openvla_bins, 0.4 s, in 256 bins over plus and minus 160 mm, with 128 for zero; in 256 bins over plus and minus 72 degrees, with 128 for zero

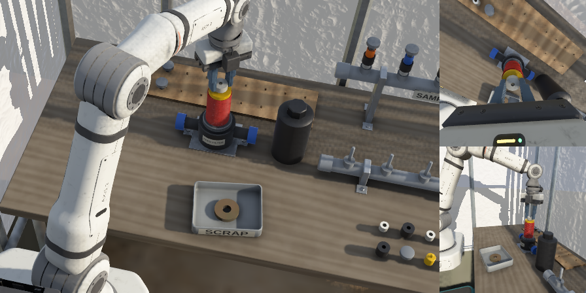R 2 -139 1584, -6 62 78, 90 -31 31, 29. Camera 1354, 6 -61 -79

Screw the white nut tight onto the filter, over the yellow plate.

128 128 128 123 177 191 0
